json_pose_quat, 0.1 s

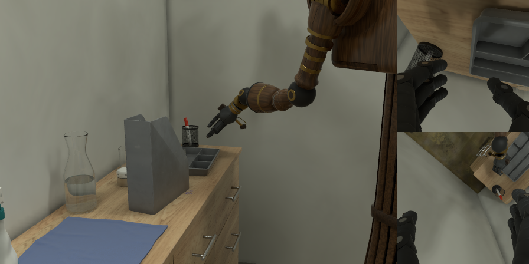R 666 20 703, 0 0 -100, 0 100 0, 126, tips 0 -75 145, 23 74 147, 0 74 147, -23 74 147. L 690 299 117, 60 38 -71, -67 72 -18, 57, tips 0 44 145, 23 -30 147, 0 -30 147, -23 -29 147. Camera -970 1295 580, 85 -47 -24, -49 -87 -1
{"right": {"position": [0.666, 0.020, 0.703], "rotation": [0.000, 0.000, -1.000, 0.000], "gripper": 0.126, "thumb": [0.000, -0.075, 0.145], "index": [0.023, 0.074, 0.147], "middle": [0.000, 0.074, 0.147], "ring": [-0.023, 0.074, 0.147]}, "left": {"position": [0.690, 0.299, 0.117], "rotation": [0.378, -0.371, 0.846, 0.059], "gripper": 0.057, "thumb": [0.000, 0.044, 0.145], "index": [0.023, -0.030, 0.147], "middle": [0.000, -0.030, 0.147], "ring": [-0.023, -0.029, 0.147]}}

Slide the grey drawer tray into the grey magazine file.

{"left": {"position": [0.671, 0.300, 0.091], "rotation": [0.353, -0.406, 0.841, 0.053], "gripper": 0.040, "thumb": [0.000, 0.032, 0.145], "index": [0.023, -0.024, 0.147], "middle": [0.000, -0.024, 0.147], "ring": [-0.023, -0.024, 0.147]}}
